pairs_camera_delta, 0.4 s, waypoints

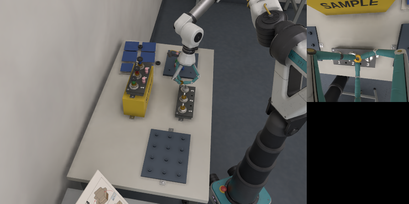R 136 -79 1395, -12 76 64, 63 -44 64, 17, tips 0 -13 165, 14 8 166, -14 7 166. Base. Camera 1063, 2 -67 -74

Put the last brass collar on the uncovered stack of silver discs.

position x=+30 y=-13 z=+35 rotation rx=-0.7 ry=-0.1 rz=+0.1 grip=-15 thumb thumb_x=+0 thumb_y=+4 thumb_z=-2 index index_x=-6 index_y=-3 index_z=-3 middle middle_x=+7 middle_y=-4 middle_z=-4 | base forward=+0 left=+0 turn_left=+0.0
